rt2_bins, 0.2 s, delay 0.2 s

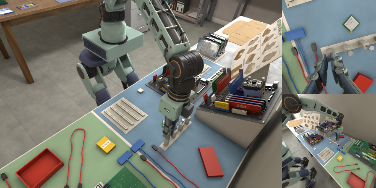R 594 -241 82, 1 0 -100, 0 100 0, 10. Base. Camera 771 -612 630, -47 55 -69, 73 68 5

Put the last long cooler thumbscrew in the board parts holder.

0 128 128 128 128 128 128 254 128 128 128
